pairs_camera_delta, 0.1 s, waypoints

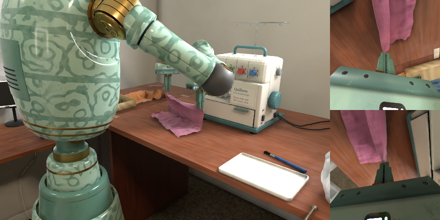R 139 -17 1070, 1 95 30, 83 -18 53, 2. L 13 -101 1286, -1 95 30, -98 5 -18, 2. Base. Camera 416, 0 -95 -31

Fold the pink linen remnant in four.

R: position x=-4 y=+3 z=-3 rotation rx=+0.6 ry=+0.4 rz=+0.0 grip=+2 | L: position x=-4 y=+3 z=-3 grip=+2 | base forward=+0 left=+0 turn_left=+0.0
